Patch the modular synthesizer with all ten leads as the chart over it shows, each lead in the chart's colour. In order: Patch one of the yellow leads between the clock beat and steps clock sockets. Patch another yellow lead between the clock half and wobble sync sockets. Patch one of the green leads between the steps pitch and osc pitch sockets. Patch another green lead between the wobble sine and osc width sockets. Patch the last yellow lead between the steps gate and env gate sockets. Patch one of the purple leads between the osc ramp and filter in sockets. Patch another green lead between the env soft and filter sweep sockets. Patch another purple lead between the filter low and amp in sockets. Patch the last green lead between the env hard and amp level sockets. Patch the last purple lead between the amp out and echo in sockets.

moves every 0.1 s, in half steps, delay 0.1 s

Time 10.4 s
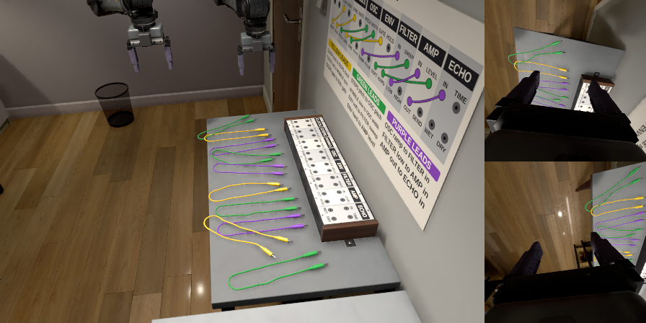C538 R426611509500600500600500510094e373575580 L506629534500600500600500510094e478582620

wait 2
R500500500500498500500 L499500498500502500500
R501502497500492500500 L496500498500510500500
R501502497498484501460 L492502495500518500460
R500504496497474499460 L487502491500530500460
R500506493494462499460 L480504487500542500460
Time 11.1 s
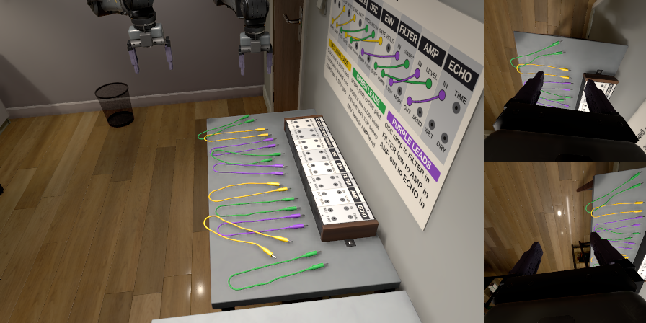C538 R426612509500600499598500519094e373575580 L505630533500600500600500500073e478582619

R498508489491448501500 L472504482497554499460
R492510488489436502500e498504511 L467504478497564499462
R487512487488430503460e492506514 L462506474497568499500
R484510486483428504460e481508515 L457504470494572499500
R478510488482426505463 L454502472493572497500
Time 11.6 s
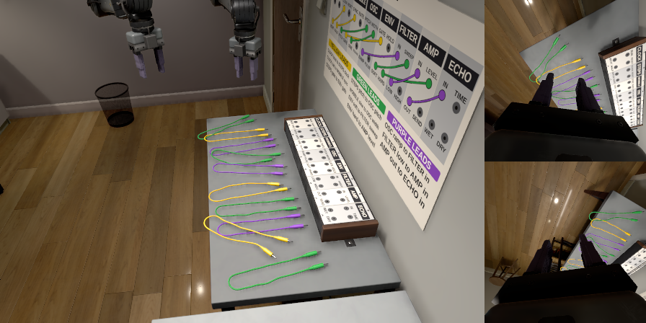C538 R423615505502599488567508574038e371577584 L495631526500600497579498439030e476582616

R473508491481426507500 L452500473492572495500
R469508492478428510500 L456498476492572495500
R465506494477428512500 L457496477490572495500
R464504499478430514500 L457492480488572493500
R465500501479432516500 L460488485487570491500
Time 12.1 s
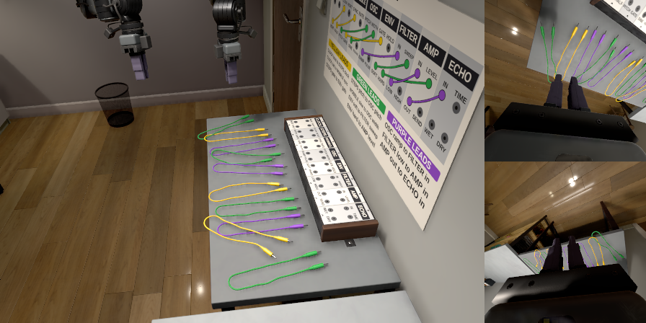C538 R415616504506595470502530596015e357579587 L483630520501599488520488403016e476582615

R463498502480434517500 L462484489486570490500
R463496505480436520500 L463480490485570488500
R462494510481438522500 L465476494484570486500
R461492513482438523500 L467472497482568483500
R462490515483440525500 L469468500480566480500
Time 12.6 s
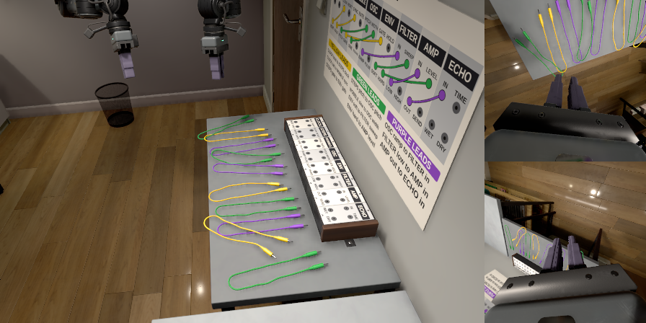C538 R405615505510590458446540574015e342578587 L473625518501597474459477412016e479582616

R460488516482442528500 L473466503479566478500
R461486517482444528500 L477464505481566477500
R460486519483444530500 L479464508479564475500
R461486517484446531500 L482466509480560472500e623462488
R467488519487448532500 L490468511482556471500e623450476
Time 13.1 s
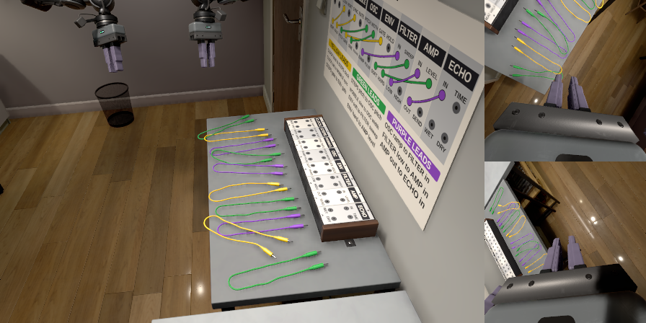C538 R394611510511585449407527525015e316567580 L466615520501589455411480459016e502579619

R470490517488452529500 L492474510486550474500e608444472
R477490512490458525500 L498480508488540477500e589444472
R480492510492468521500 L500486507490528485500e564454478
R488496508495476515500 L503490505494516490500e541468486
R492498505496486509500 L502494503497508495500e521480492
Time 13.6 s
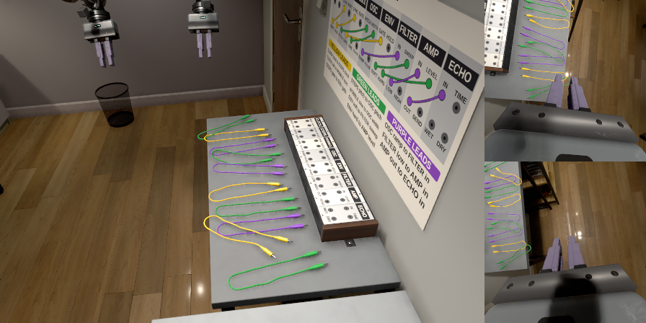C538 R388609514511583445401504485015e302554574 L465609522500583444400498497016e529564612

R496498500499494506500
hold
R500500500 L500500500500500500500
hold
hold
hold
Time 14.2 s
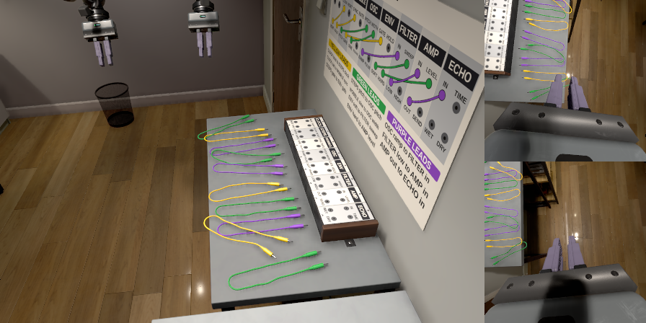C538 R387608515511583445402500480015e300552574 L465608522500583444400500500016e532562611

B501499502
B503495507
B506490513
B509485520
B512480527
B514475534
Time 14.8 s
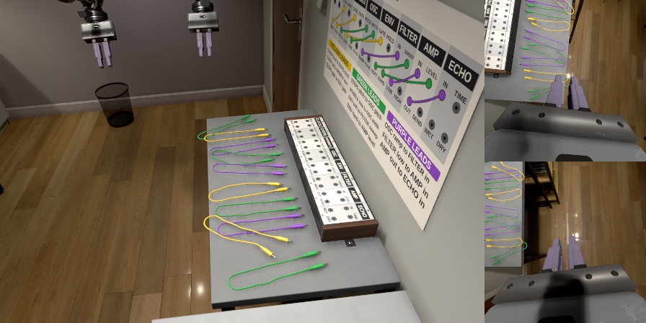C538 R388608510514583446403500476015e298552562 L466608521503583444400500495016e527562613

B517471540
B520467545
B523463551
B526459556
B528456561
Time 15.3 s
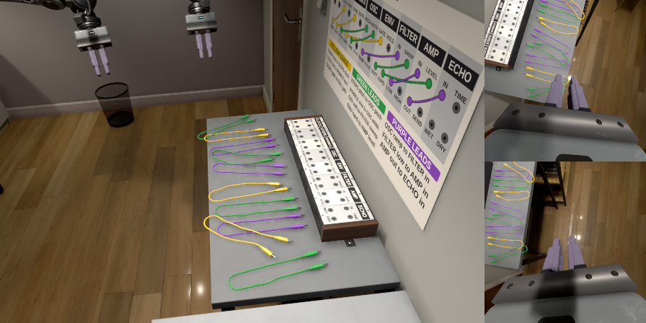C538 R391608495522583448408500461015e294552536 L466608519511583445402500480016e514562618

B530453565
B532450569
B533448572
B535446575
B537444578
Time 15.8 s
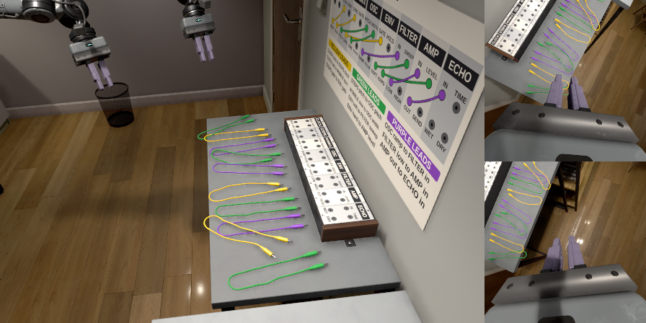C538 R402608470535583457423500437015e300552476 L468608513526583450412500453016e483562622

B538443581
B538442582
B538442582
B538442581
B539442582
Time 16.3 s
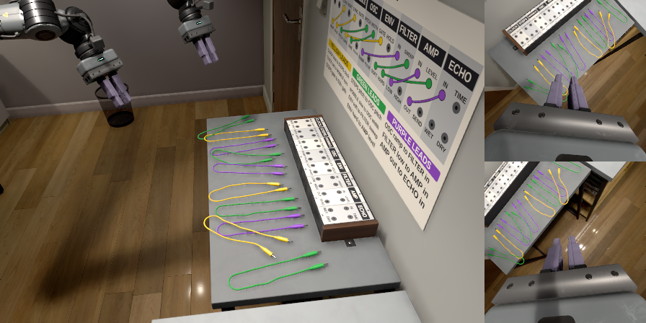C538 R421608449546583468443500418015e318552431 L472608509539583460428500430016e458562619

B539442582
B537443580
B536445577
B535447574
B533448572
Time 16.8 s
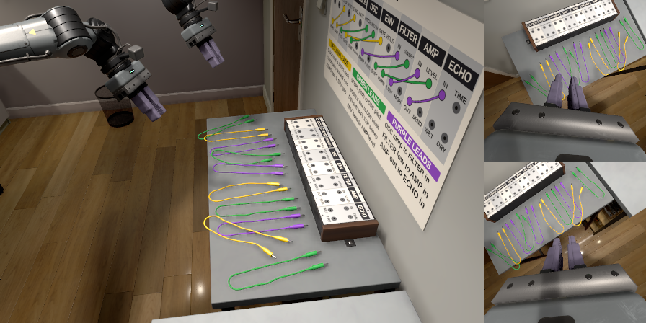C538 R448608432554583484472500404015e356552384 L477609506550583474454500411016e430562606

B531451569
B529454564
B527457559
B525460555
B523464550
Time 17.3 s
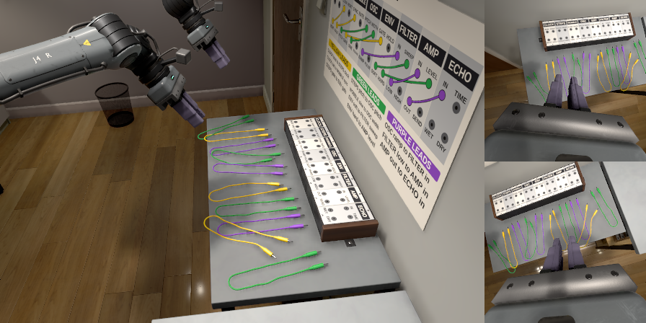C538 R475608426556583500500500400015e403552351 L483608504555583489480500402016e409562586

B520468544
B517472539
B514476533
B511481526
B508486519
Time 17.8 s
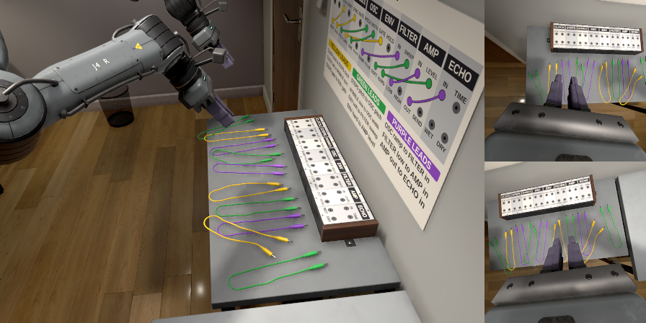C538 R489608425555583508514500401015e425552343 L486608504556583497494500400016e402562576

B505491512
B502495506
hold
hold
hold
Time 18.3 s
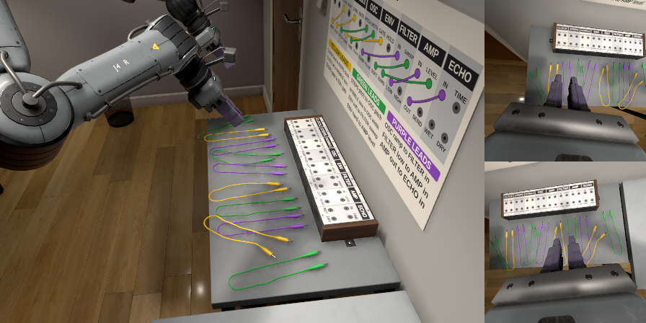C538 R493608425555583510518500402015e433552340 L487608504556583499499500400016e400562572

hold
hold
R500506500e500506500 L500506500e500506500
R500518500e500518500 L500518500e500518500
R500532500e500532500 L500532500e500532500
R500544500e501536497 L500544500e503534505
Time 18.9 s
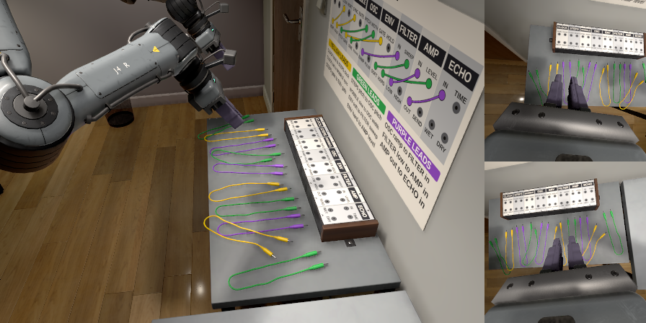C538 R493611426555583510518500402015e433556340 L487611504556583499499500400016e400565572

R500552500e501534494 L500552500e506530510
R500546500e501536497 L500546500e504532507
R500536500e500538500 L500538500e500538500
R498538501e500538500 L500538500e500538500
R500540500e500538500 L500540500e500538500
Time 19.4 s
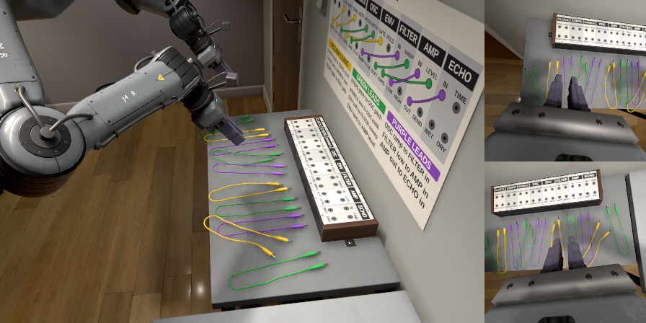C538 R493624425555583510518500402015e433566339 L487624504556583499499500400016e401575574

R500538500e500540500 L500536500e499540498
R500538500e500540500 L499536498e499540498
R498532501e499542503 L499532498e497544495
R500520500e499540506 L500520500e492546488
hold
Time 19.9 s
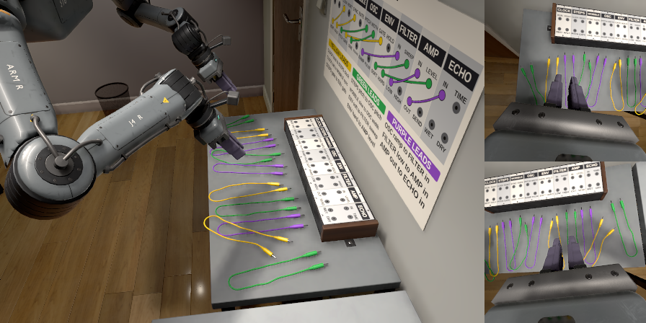C538 R493634426555583510518500402015e433577340 L487634504556583499499500400016e400587572

hold
hold
hold
hold
R500500500 B500498500
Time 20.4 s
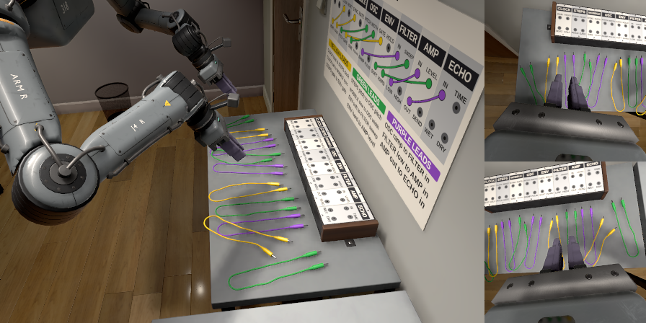C538 R493634425555583510518500402015e433578340 L487634504556583499499500400016e400588572

B501490500
B503478500
B505466500
B506455500
B507447500
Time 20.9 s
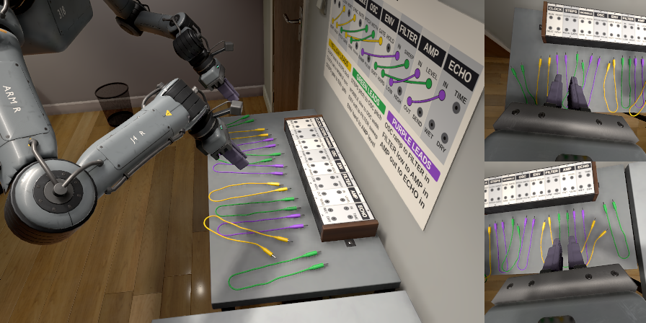C538 R496634415555583510518500402015e435578332 L489634493556583499499500400016e401587563

B508442501
B509439501
B509438500
B508440500
B508444501
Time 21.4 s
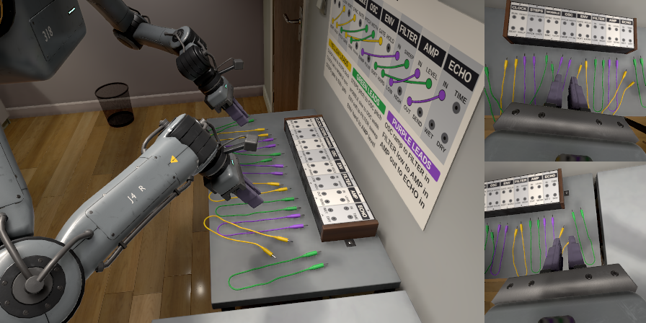C538 R503634382555583510518500402015e442578300 L497634460556583499499500400016e409587532

B507450501
B506459500
B504470500
B502482500
L499500506 B501493500
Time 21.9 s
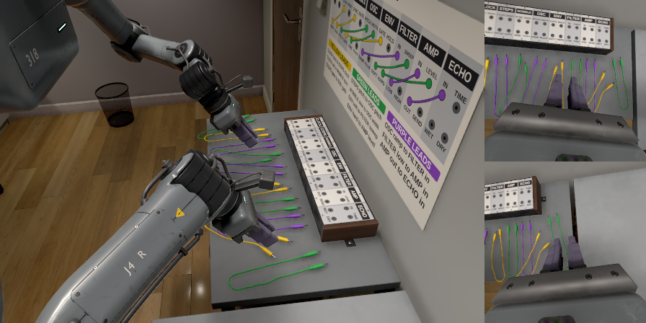C538 R509634359555583510519500402015e448578275 L502634437556583499499500400016e414588506

hold
hold
hold
hold
hold
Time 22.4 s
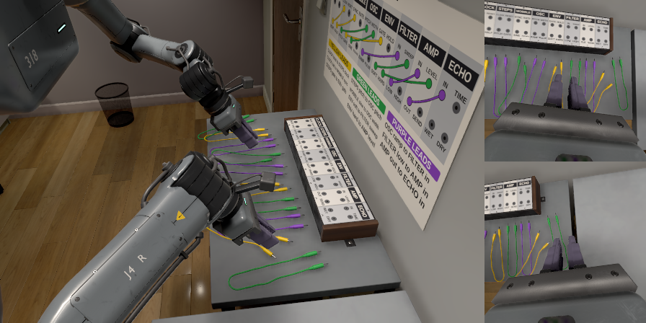C538 R509634359555583510519500402015e449578273 L502634437556583499499500400016e415587505

hold
R500500507501504497500 L507500493500504496500
R496498517501508494500 L516498488499508491500
R496498531502512489500 L522498486500512488500
R494498539502516485500 L528500480498516485500
R491496539500518486500 L531502478498518482500
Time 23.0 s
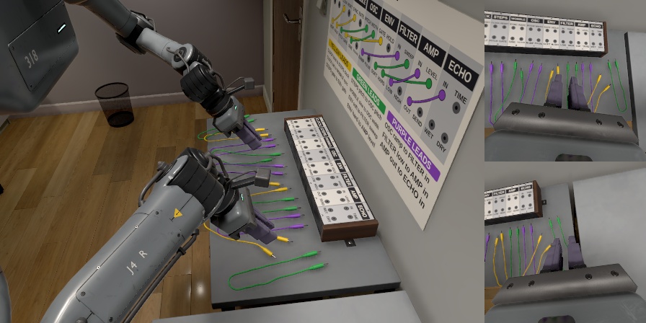C538 R508634363559580508513500401015e452577274 L505634435561579496493500400016e420582509

R490500547501524483500 L536508475497520481500
R485508559499530477500 L541520467495524477500
R485512566496534472500e585506638 L543530468494524475500
R481528574495536470500e544538655 L538546471495522477500
R477544572494534473500 L525564477494518483500
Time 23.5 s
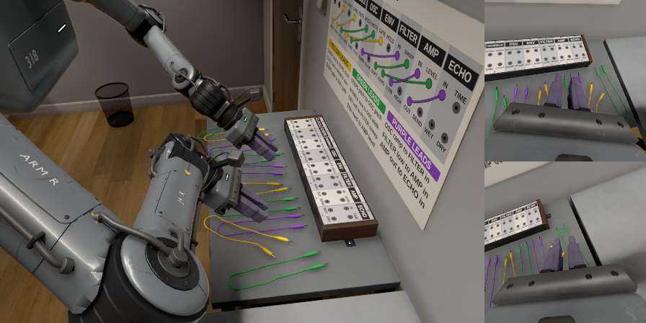C538 R506635377575566490487500401015e478571297 L516638427573566480474500404016e426579510

R480558558493528478500 L512572485496510490500
R485570540495520484500 L503574493
R493578519497510492500 L498572497
R499580506 L499562498
R499580498 L499544498
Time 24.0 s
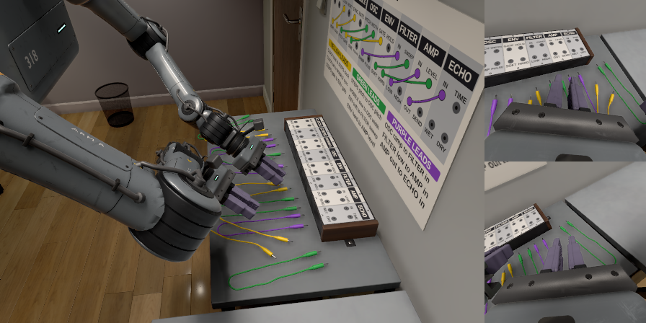C538 R501654391581550469465500406015e474583331 L519659424576559472465501406016e427587501

R498572501 L499526498
R498558501 L498514501
R500544500
R500528500
R500514500
